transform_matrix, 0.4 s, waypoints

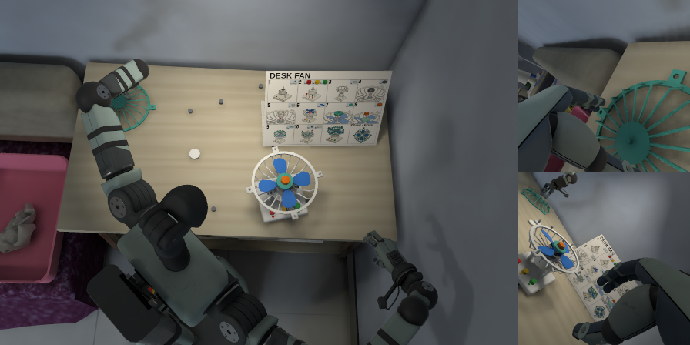R 458 -327 310, 14 36 -92, 33 86 39, 52, tips 13 7 105, 20 72 105, 6 72 105, -8 34 55. L 304 670 82, 0 0 -100, 43 -90 0, 81, tips 12 10 103, 19 -88 105, 5 -90 106, -9 -33 55. Base. Camera -7 -260 1580, 29 23 -93, 71 -70 5
right matrix: -0.933 0.332 0.135 0.458 0.359 0.860 0.363 -0.327 0.004 0.388 -0.922 0.310; gripper: 0.052; thumb: 0.013 0.007 0.105; index: 0.020 0.072 0.105; middle: 0.006 0.072 0.105; ring: -0.008 0.034 0.055
left matrix: 0.900 0.435 0.003 0.304 0.435 -0.900 -0.003 0.670 0.001 0.004 -1.000 0.082; gripper: 0.081; thumb: 0.012 0.010 0.103; index: 0.019 -0.088 0.105; middle: 0.005 -0.090 0.106; ring: -0.009 -0.033 0.055
base: 0.000 0.000 0.000

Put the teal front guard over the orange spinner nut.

right matrix: -0.933 0.332 0.135 0.458 0.359 0.860 0.364 -0.327 0.005 0.388 -0.922 0.310; index: 0.020 0.072 0.106
left matrix: 0.901 0.435 0.003 0.304 0.435 -0.901 -0.003 0.670 0.001 0.004 -1.000 0.082; gripper: 0.062; index: 0.014 -0.089 0.104; middle: 0.005 -0.040 0.077
